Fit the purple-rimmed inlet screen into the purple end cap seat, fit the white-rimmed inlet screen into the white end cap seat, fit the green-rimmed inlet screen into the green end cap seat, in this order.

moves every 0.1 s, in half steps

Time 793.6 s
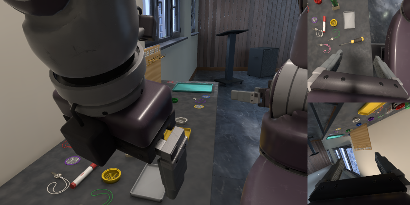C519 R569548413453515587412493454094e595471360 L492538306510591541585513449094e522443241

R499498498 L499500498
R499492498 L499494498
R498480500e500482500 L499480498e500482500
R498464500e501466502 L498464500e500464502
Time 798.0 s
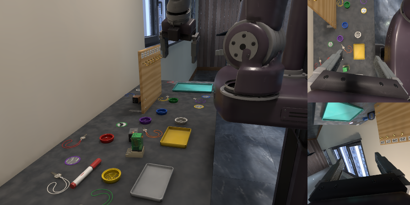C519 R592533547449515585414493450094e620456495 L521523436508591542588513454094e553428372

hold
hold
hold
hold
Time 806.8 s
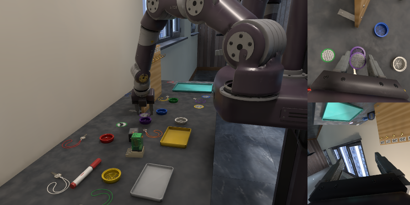C519 R592533547449515585414493450094e620456495 L486591482502590544600500494051e508480428

hold
hold
hold
L501500496
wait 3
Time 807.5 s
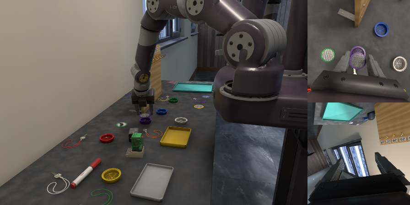C519 R592533547449515585414493450094e620456495 L487591482502590544600500494051e508480428

L500506508
L500514518
L499516520
L500514516
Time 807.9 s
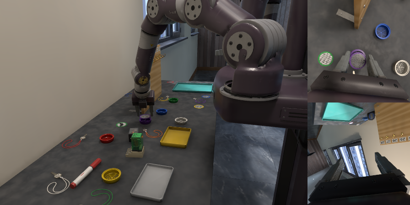C519 R592533547449516585414493450094e620456495 L487595485503590543600500494051e508483430

L499514512
L499514506
L500510502
L500508500
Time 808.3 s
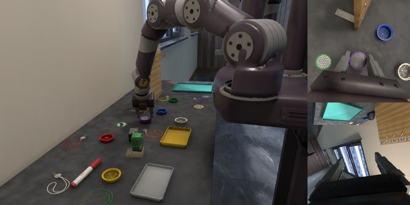C519 R592533547449516585414493450094e620456495 L486598487502590544600500494051e508487431

hold
hold
hold
L501500496
hold
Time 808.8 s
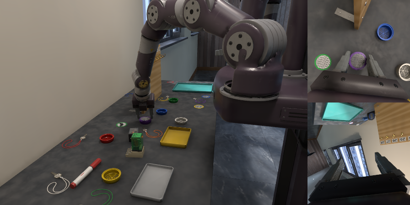C519 R592533547449515585414493450094e620456495 L486598487502590544600500494051e508487431

hold
hold
L500498498500500500511
hold
hold
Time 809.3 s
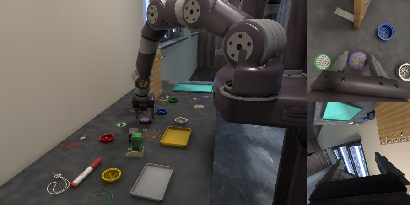C519 R592533547449515585414493450094e620456495 L486598487502590544600500494062e508487431

hold
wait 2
R498502500502494492500 L498478493
R493506502506486485500 L495454488500498500500
R489510504509478478500 L483436475500494500500
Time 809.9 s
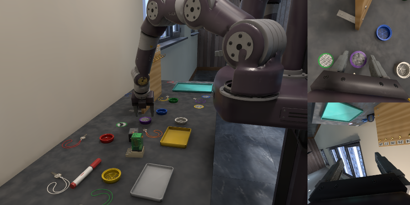C519 R591534547446517582416498445094e620456495 L485594486502590544600500495062e508483430

R485514505511470470500 L470428460500492500500
R482516508515464462500 L457432440500490498500
R479518509520458458472 L448444424499488498500
R475520510523456456500 L443464410498484500500
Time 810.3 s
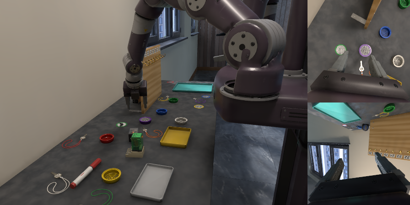C519 R587538550431524568437527427090e619457499 L477579474499590544600500503062e505470420

R474520512525456457500 L442480406500482500500
R474520512527454457500 L445490403500482500500
R475520510528452459500 L449494397498482500500
R475518510530454462500 L453496396498480500500
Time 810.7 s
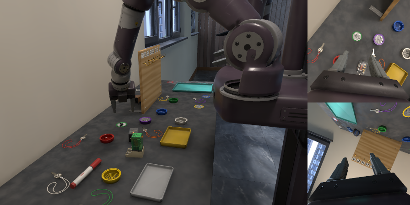C519 R581543553420537548479557420066e615457504 L465576454493590544599500516062e500465408

R472516512531454464500 L458496393498480500500
R472516512533452465500 L460496392498480501500
R471516510535452467500 L464496391498480500500
R471516510534452469500 L469496390498478500500
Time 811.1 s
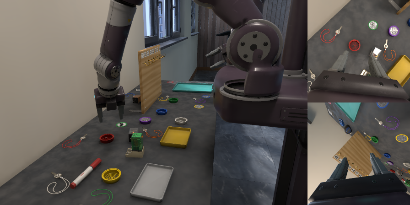C519 R574547556418549528523575438066e609458509 L456575431487590542595500531062e496463394

R469516509536450470500 L471496388498478500500
R469516509536450472500 L478496386498478500500
R467516509538450472500 L482494385498478500500
R468516507537450474500 L486494386498476500500
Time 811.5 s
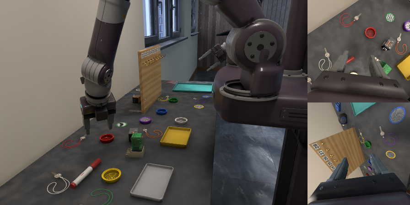C519 R567551558422562512558578476066e602459513 L451574407480590539589500546062e495461380

R468514505537450476500 L490496387498476500500
R468514505538450478500 L494496386498476500500
R467516502538448478500 L499494385498476500500
R467518500538448478500 L505494384498476500500
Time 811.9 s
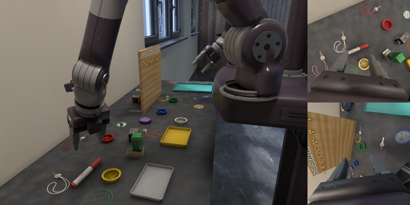C519 R559555560431573502571566524066e594460515 L450573383474590535579499561062e496459366

R468516503538448480500 L509496385498476500500
R469516501537448482500 L513496386498476500500
R467518500537446482500 L517494385498476500500
R467518498537446482500 L521494388498476500500
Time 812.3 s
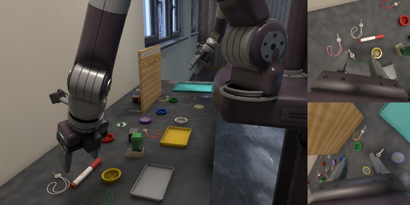C519 R552559560443582499560543567066e586460516 L452572359469590529567500574062e500458353

R469518499537446484500 L524494393498476500500
R472516497535450484500 L527496404498478500500
R474516498532454485500 L528496418498482500500
R478514497528460488500 L523496438498486500500
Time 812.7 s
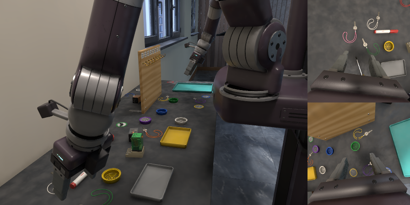C519 R545564560454589501531515594066e579461514 L457571339464590524555500583062e506457342

R484512498523466491500 L517498455500488500500
R488510499516476494500 L510498476
R492506500511484496500
R498502500507492498500 L502500499
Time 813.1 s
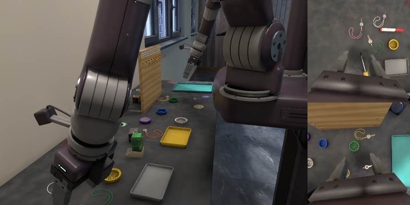C519 R541566560458591504512501599066e576462513 L459571333463590522551500586062e508457339

hold
R502498499500500500500
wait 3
L502498500
R502498499
L502498500
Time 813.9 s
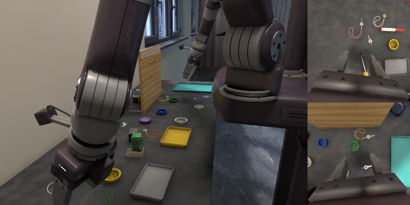C519 R541566560458591505511500599066e575461513 L459571333463590522551500586062e508457339

hold
hold
B500498501
B499493504
B498485508
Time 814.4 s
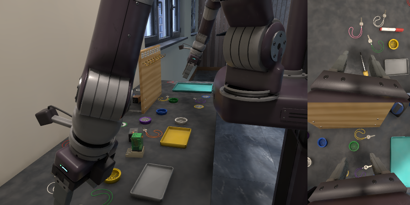C519 R541566560458591505511500599066e576461514 L460571333463590522550500586062e509457340

B498477512
B498470515
B497463519
B496456523
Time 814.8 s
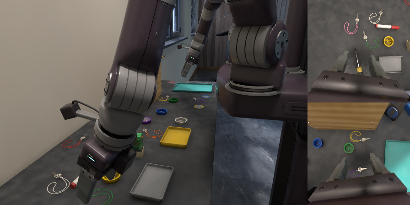C519 R540566570458591503506500600066e576462525 L469571339462590520546500589062e517457348

B496450526
B495445529
B495440531
B495436533
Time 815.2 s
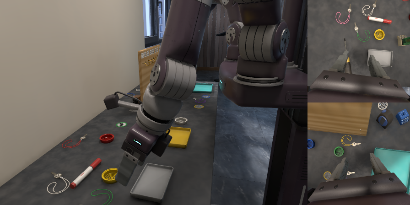C519 R536566587458591499498500600066e576461546 L486571351461590517538500592062e533457364

B495433535
B495431536
B495430537
B495429537
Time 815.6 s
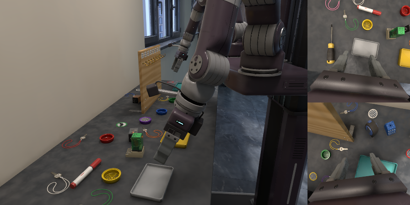C519 R529566609458591495487500599066e573461572 L505571369459590512528500596062e550457387

B495430536
B495432536
B495434535
B496436533
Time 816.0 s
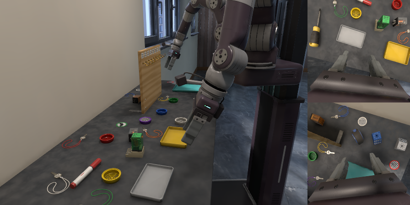C519 R519566630459591490476500597066e567461597 L522571388458590507517500598062e565457411

B496441531
L500500498500500498500 B496446528
B496451525
B496457522
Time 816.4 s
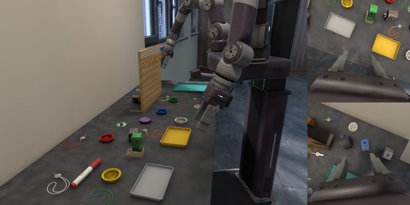C519 R510566646460591486468500595066e561461618 L533571405458591504509500600062e574457431

B496464519
B497472515
B498479511
B499486507
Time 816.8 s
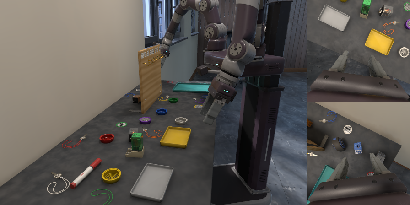C519 R505566654461591484463500593066e556461628 L539571415458591502504500600062e579457443

hold
L500500498
hold
hold
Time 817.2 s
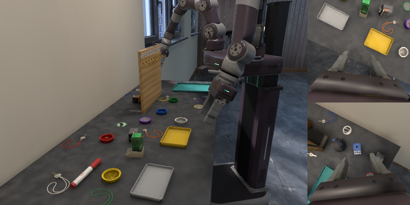C519 R504566654461591484463500593066e556461629 L540571416458591502503500600062e579457444

hold
hold
R485504494500492500500
R466508486500484500500
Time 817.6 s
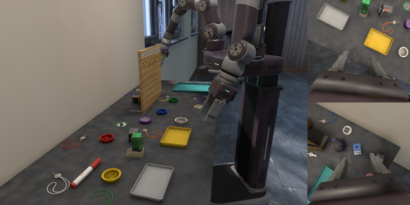C519 R502566654461591483460500592066e555462629 L540571416458591502503500600062e579457444

R450516476500478500500
R440524469500472500500
R431530461500466500500
R429534454500464500500
